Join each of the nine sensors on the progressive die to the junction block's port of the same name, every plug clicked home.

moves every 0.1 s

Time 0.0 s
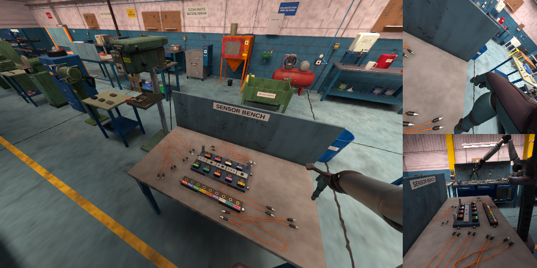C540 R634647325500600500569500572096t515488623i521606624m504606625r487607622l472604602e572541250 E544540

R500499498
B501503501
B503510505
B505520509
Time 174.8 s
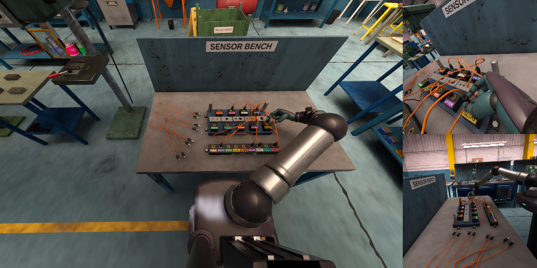C558 R607665378420556478473500596003t515534624i516559625m506545563r490543556l478542551e605591312 E500557

R486499499
R490499499
R495499499
R503498499
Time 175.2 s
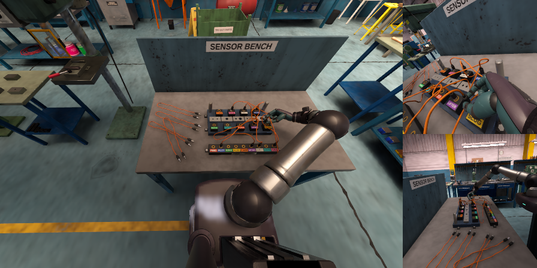C558 R604665378420556478473500596003t515534624i516559625m506545563r490543556l478542551e604588312 E500557

R510498499
R514498499
R514498499
R511498499
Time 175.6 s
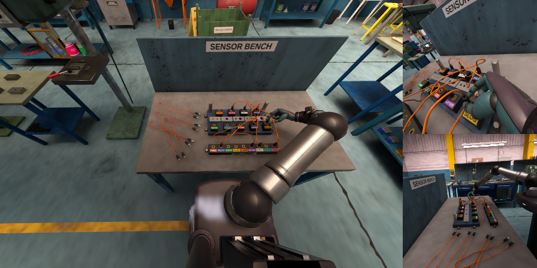C558 R607665378420556478473500596003t515534624i516559625m506545563r490543556l478542551e605591312 E500557

R508499499
hold
hold
hold
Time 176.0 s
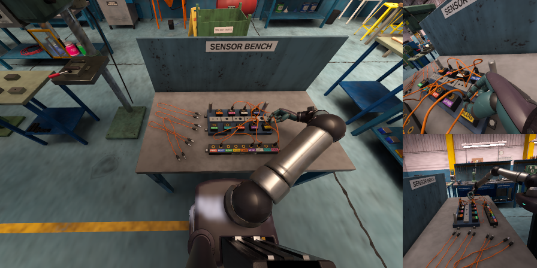C558 R610665378420556478473500596003t515534624i516559625m506545563r490543556l478542551e606593312 E500557

hold
R501496499
R503492499e504501497
R505486499
R506480499
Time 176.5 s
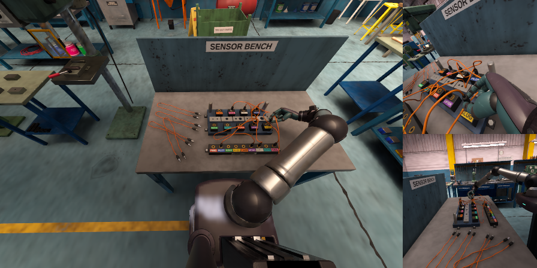C558 R612662378420556478473500596003t515534624i516559625m506545563r490543556l478542551e607592311 E500557

R503474499
R500470499
R496471499
R493475499
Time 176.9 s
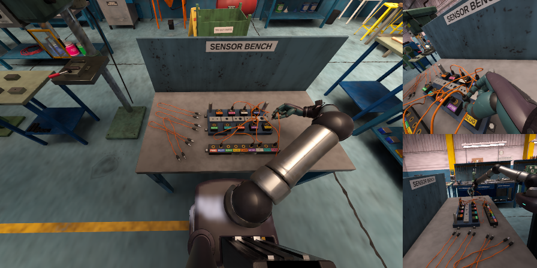C558 R612653378420556478473500596003t515534624i516559625m506545563r490543556l478542551e606587310 E500557

R492483499
R494489499
hold
hold
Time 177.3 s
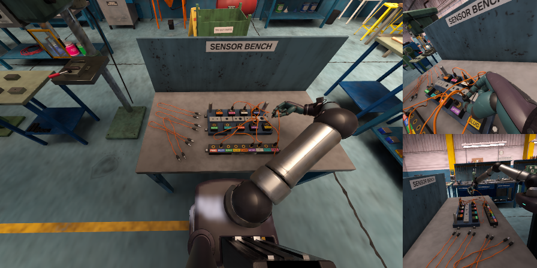C558 R610650378420556478473500596003t515534624i516559625m506545563r490543556l478542551e604583310 E500557

hold
hold
R503502499
R507505499
R511510499
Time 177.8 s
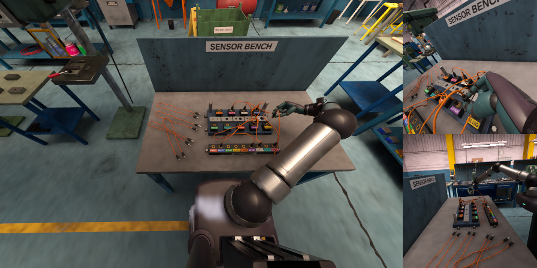C558 R611650378420556478473500596003t515534624i516559625m506545563r490543556l478542551e605584310 E500557

R513514499
R512520499
R509524499
R505526499
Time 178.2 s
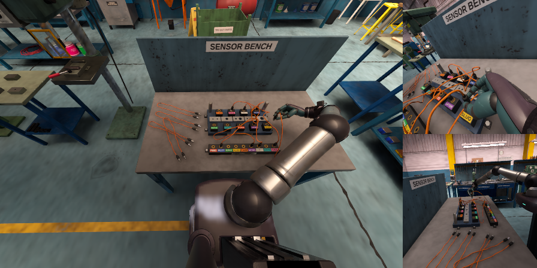C558 R615655378420556478473500596003t515534624i516559625m506545563r490543556l478542551e607592311 E500557

R501524499
R497518499500500500500e504514501
R493512499
R490506499
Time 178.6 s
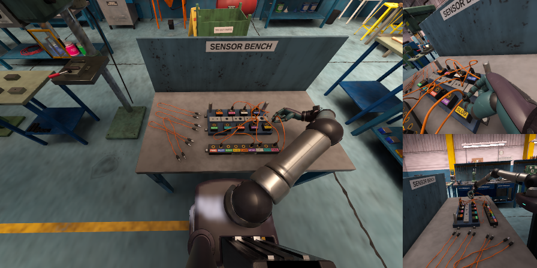C558 R616664378420556477473500596003t515534624i516559625m506545563r490543556l478542551e608598311 E500557

R487503498
R486500499
R487500499
R490499499
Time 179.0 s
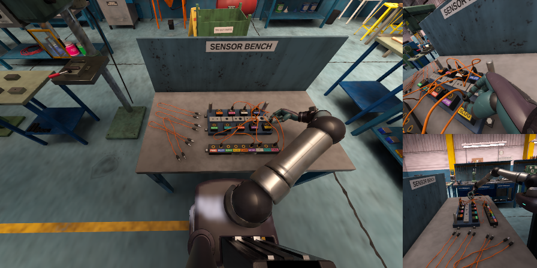C558 R612665378420556478473500596003t515534624i516559625m506545563r490543556l478542551e607594312 E500557

R493499499
hold
hold
hold
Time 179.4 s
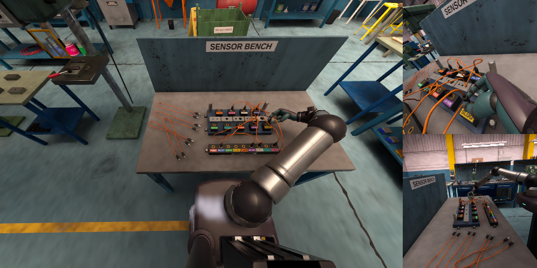C558 R610665378420556477473500596003t515534624i516559625m506545563r490543556l478542551e606593312 E500557

hold
hold
hold
hold
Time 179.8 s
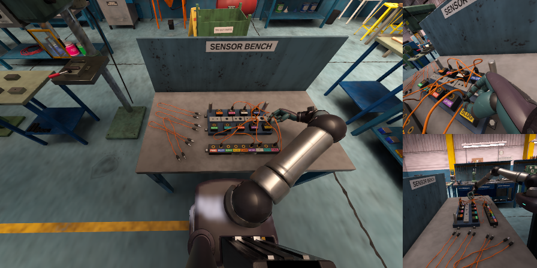C558 R610665378420556478473500596003t515534624i516559625m506545563r490543556l478542551e606593312 E500557

hold
hold
hold
hold
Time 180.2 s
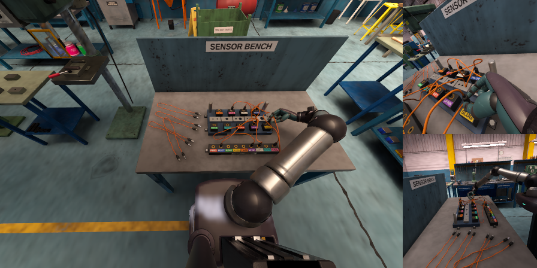C558 R610665378420556478473500596003t515534624i516559625m506545563r490543556l478542551e606593312 E500557

hold
hold
hold
hold
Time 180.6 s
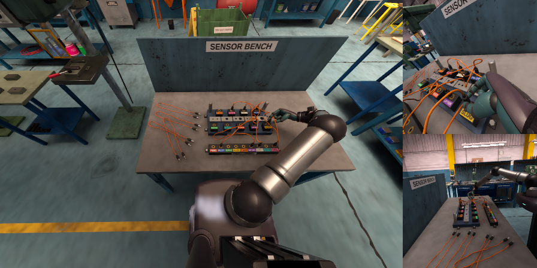C558 R610665378420556478473500596003t515534624i516559625m506545563r490543556l478542551e606593312 E500557

hold
hold
hold
R498500499
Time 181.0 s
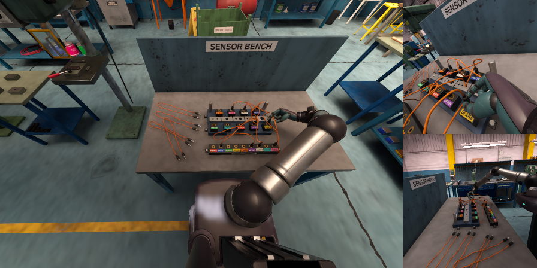C558 R610665378420556478473500596003t515534624i516559625m506545563r490543556l478542551e606593312 E500557

R498502500
R498503500
R499504499
R499504499
